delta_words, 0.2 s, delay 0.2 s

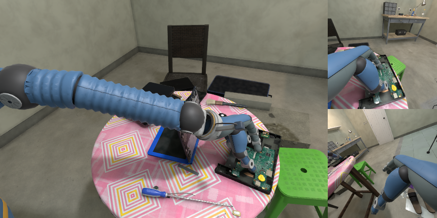R -116 702 28, 28 57 77, 93 4 -36, 154, tips 26 -17 196, 37 167 199, 7 168 200, -22 168 194. L 262 562 428, 48 83 -29, -50 -1 -87, 40, tips 26 -32 198, 27 -124 200, 11 -72 102, -19 -69 90. Camera 1298, -5 62 78, 100 7 0

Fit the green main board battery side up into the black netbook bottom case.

R right 0 tipaway 0 L right 1 down 3 near 5 close 15t501486498i501513498m500500500r500500500
